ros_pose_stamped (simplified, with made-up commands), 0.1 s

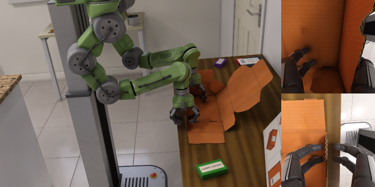R 343 -141 26, 5 -2 -100, -100 3 -5, 24, tips 18 -19 130, 18 21 131, -18 19 131, -18 -20 131. L 393 81 15, 2 0 -100, -100 5 -2, 86, tips 18 43 147, 18 -59 146, -18 -43 145, -18 43 146. Base. Camera 294 -1319 849, -10 87 -49, 99 6 -11
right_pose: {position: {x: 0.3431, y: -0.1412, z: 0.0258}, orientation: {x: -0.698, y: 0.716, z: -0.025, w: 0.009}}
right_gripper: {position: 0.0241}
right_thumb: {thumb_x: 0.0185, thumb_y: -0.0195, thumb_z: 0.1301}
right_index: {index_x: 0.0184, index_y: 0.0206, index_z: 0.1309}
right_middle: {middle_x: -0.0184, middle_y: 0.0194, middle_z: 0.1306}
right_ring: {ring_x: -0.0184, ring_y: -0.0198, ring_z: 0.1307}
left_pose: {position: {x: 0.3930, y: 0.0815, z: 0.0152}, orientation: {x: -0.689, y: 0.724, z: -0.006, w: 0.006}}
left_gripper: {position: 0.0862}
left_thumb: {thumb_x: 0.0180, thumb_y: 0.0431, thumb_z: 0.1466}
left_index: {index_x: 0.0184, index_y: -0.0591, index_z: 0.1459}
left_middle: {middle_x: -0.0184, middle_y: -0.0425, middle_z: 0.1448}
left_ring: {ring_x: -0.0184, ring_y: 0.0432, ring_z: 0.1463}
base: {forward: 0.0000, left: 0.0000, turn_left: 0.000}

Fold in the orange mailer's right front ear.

right_pose: {position: {x: 0.3430, y: -0.1770, z: 0.0199}, orientation: {x: -0.691, y: 0.721, z: -0.043, w: 0.010}}
right_thumb: {thumb_x: 0.0184, thumb_y: -0.0194, thumb_z: 0.1301}
right_index: {index_x: 0.0184, index_y: 0.0203, index_z: 0.1308}
right_middle: {middle_x: -0.0184, middle_y: 0.0193, middle_z: 0.1303}
right_ring: {ring_x: -0.0184, ring_y: -0.0204, ring_z: 0.1308}
left_pose: {position: {x: 0.3881, y: 0.0828, z: 0.0003}, orientation: {x: -0.687, y: 0.726, z: 0.014, w: -0.012}}
left_gripper: {position: 0.0714}
left_thumb: {thumb_x: 0.0180, thumb_y: 0.0361, thumb_z: 0.1456}
left_index: {index_x: 0.0184, index_y: -0.0441, index_z: 0.1479}
left_middle: {middle_x: -0.0184, middle_y: -0.0285, middle_z: 0.1398}
left_ring: {ring_x: -0.0184, ring_y: 0.0302, ring_z: 0.1443}
base: {forward: -0.0001, left: -0.0001, turn_left: 0.000}
